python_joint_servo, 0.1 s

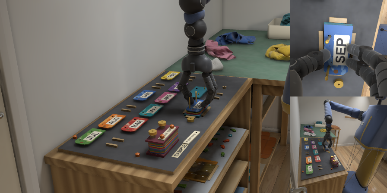R joints 101 29 -118 126 -67 -4 -9, 565 -97 55, -1 -1 -100, -98 -21 2, 30, tips 0 -27 176, 15 25 178, -15 25 178. Torso joints 706. Base. Camera -189 1099 617, 60 -72 -36, -78 -62 -6
arm.servo_j([1.762, 0.509, -2.057, 2.195, -1.168, -0.076, -0.154])
arm.gripper.move(0.030)
arm.move_thumb(0.000, -0.027, 0.176)
arm.move_index(0.015, 0.025, 0.178)
arm.move_middle(-0.015, 0.025, 0.178)
torso.move(0.706)
base.move(0.000, 0.000, 0.000)

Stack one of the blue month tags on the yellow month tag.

arm.servo_j([1.757, 0.508, -2.059, 2.192, -1.165, -0.081, -0.156])
arm.gripper.move(0.015)
arm.move_thumb(0.000, -0.017, 0.174)
arm.move_index(0.015, 0.016, 0.176)
arm.move_middle(-0.015, 0.016, 0.175)
